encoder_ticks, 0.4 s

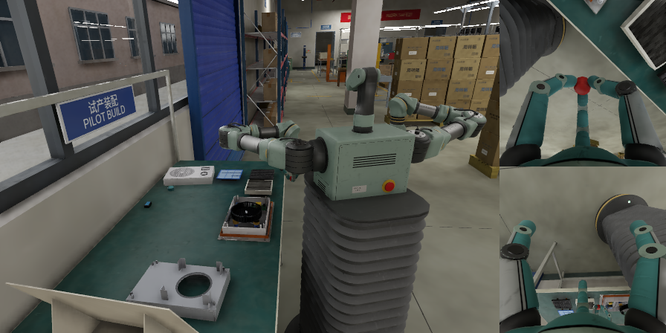R joints 102 75 -81 133 -119 128 65, 324 -343 1044, 0 0 -100, -63 78 0, 142, tips 0 -82 147, 71 41 146, -71 41 146. L joints 91 38 -91 125 -124 102 109, 407 118 943, 5 -8 -100, 61 80 -3, 21, tips 0 17 146, 16 -10 146, -16 -10 146. Torso joints 358. Base. Camera -916 544 1545, 92 -15 -36, -18 -98 -3
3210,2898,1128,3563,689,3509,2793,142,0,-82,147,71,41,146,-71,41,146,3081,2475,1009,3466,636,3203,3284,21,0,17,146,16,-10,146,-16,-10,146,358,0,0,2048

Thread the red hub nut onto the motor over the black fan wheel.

3208,2902,1126,3558,687,3506,2786,142,0,-82,146,71,41,146,-71,41,146,3082,2467,1007,3460,637,3205,3280,6,0,5,140,2,-1,138,-2,-1,138,358,6,-4,2117
